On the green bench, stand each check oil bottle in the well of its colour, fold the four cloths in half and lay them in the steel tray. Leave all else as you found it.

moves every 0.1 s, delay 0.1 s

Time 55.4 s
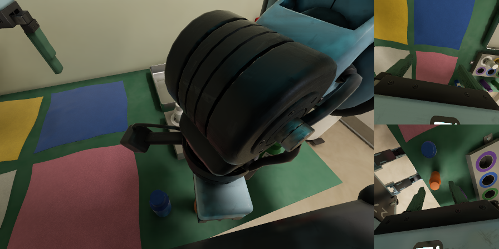C552 R506576265500600500494500600059e575512300 L424549311500600500598500520110e381527255 E488552

R500506498
R500513497
R500518496
R500520497e493507503
R500522498e493508503
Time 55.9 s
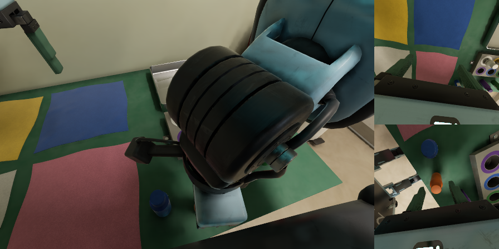C552 R506583263500600500494500600059e572515301 L424549311500600500598500520110e381527255 E488552

R500522500e494509503
R500519500e496511504
R500515500e496509503
R500510500
R500504500
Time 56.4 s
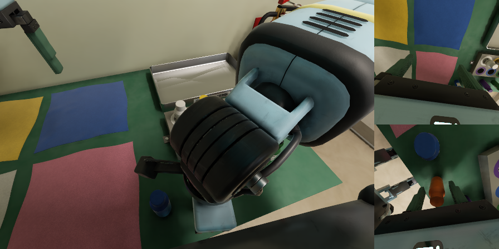C552 R506593263500600500494500600059e570519303 L424549311500600500598500520110e381527255 E488552

hold
hold
R500500500500500500465
hold
hold
hold
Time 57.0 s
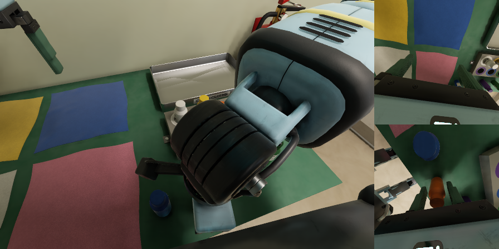C552 R506593263500600500494500600035e570520303 L424549311500600500598500520110e381527255 E488552

hold
hold
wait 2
R500493500
R500484500
R500474500
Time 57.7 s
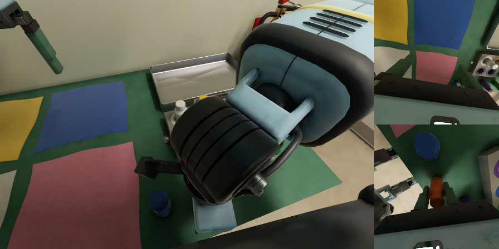C552 R506589263500600500494500600035e571518302 L424549311500600500598500520110e381527255 E488552

R500469502
R501471513500504500500
R501478525500508500500e518492494
R502488536500512499500e518498496
R502496542500514499500e517503498
